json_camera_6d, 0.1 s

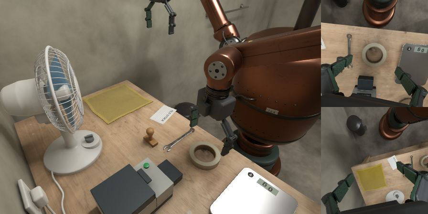R -4 -350 843, 1 80 60, 66 45 -60, 138. L 158 107 620, 1 80 60, 53 51 -68, 138. Camera 565, -1 -80 -60
{"right": {"position": [-0.004, -0.350, 0.843], "rotation": [0.749, -0.405, 0.525, 0.663, 0.447, -0.600], "gripper": 0.138}, "left": {"position": [0.158, 0.107, 0.620], "rotation": [0.849, -0.325, 0.417, 0.529, 0.507, -0.681], "gripper": 0.138}}

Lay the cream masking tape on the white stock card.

{"right": {"position": [-0.004, -0.350, 0.843], "rotation": [0.748, -0.405, 0.525, 0.663, 0.448, -0.600], "gripper": 0.138}, "left": {"position": [0.162, 0.139, 0.648], "rotation": [0.850, -0.323, 0.415, 0.526, 0.511, -0.680], "gripper": 0.138}}
